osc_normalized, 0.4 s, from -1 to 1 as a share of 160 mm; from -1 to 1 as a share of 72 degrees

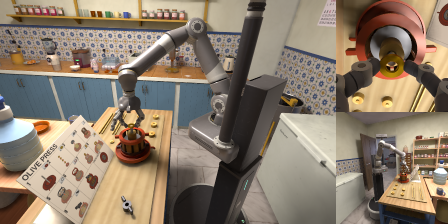R 376 385 226, 1 2 -100, 56 83 2, 33, tips 0 -29 176, 30 95 176, 0 27 178, -30 94 176. Base. Camera -355 738 758, 66 -56 -49, -63 -77 3

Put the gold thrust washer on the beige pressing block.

[-0.003, 0.000, -0.023, -0.001, -0.008, -0.007, 0.76, 0.000, 0.000, 0.000, 0.000, 0.000, 0.000, 0.000, 0.000, 0.000, 0.000, 0.000, 0.000, 0.000, 0.000, 0.000]
